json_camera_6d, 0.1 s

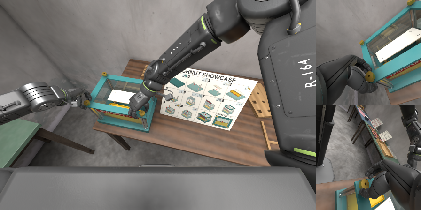R -74 36 513, -2 52 85, -84 45 -30, 35, tips 12 15 105, 20 63 105, 5 63 105, -8 34 55, -17 33 49. L -331 -9 546, 0 55 84, -3 84 -55, 35, tips 13 -16 105, 20 -62 106, 5 -63 106, -8 -34 54, -18 -33 48. Base. Head 0 58. Camera 667, 0 -52 -85
{"right": {"position": [-0.074, 0.036, 0.513], "rotation": [0.536, 0.726, -0.431, -0.844, 0.446, -0.298], "gripper": 0.035, "thumb": [0.012, 0.015, 0.105], "index": [0.020, 0.063, 0.105], "middle": [0.005, 0.063, 0.105], "ring": [-0.008, 0.034, 0.055], "little": [-0.017, 0.033, 0.049]}, "left": {"position": [-0.331, -0.009, 0.546], "rotation": [1.000, 0.025, -0.016, -0.030, 0.837, -0.546], "gripper": 0.035, "thumb": [0.013, -0.016, 0.105], "index": [0.020, -0.062, 0.106], "middle": [0.005, -0.063, 0.106], "ring": [-0.008, -0.034, 0.054], "little": [-0.018, -0.033, 0.048]}, "base": [0.000, 0.000, 0.000], "head": [0.000, 1.018]}

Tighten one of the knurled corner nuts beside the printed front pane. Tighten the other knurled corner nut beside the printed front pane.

{"right": {"position": [-0.070, 0.035, 0.516], "rotation": [0.813, 0.500, -0.299, -0.582, 0.692, -0.427], "gripper": 0.035, "thumb": [0.012, 0.015, 0.105], "index": [0.020, 0.063, 0.105], "middle": [0.005, 0.063, 0.105], "ring": [-0.008, 0.034, 0.055], "little": [-0.017, 0.033, 0.049]}, "left": {"position": [-0.331, -0.013, 0.546], "rotation": [0.925, -0.322, 0.201, 0.379, 0.788, -0.484], "gripper": 0.035, "thumb": [0.013, -0.016, 0.105], "index": [0.020, -0.063, 0.106], "middle": [0.005, -0.064, 0.106], "ring": [-0.008, -0.033, 0.055], "little": [-0.017, -0.033, 0.050]}, "base": [0.000, 0.000, 0.000], "head": [0.000, 1.018]}
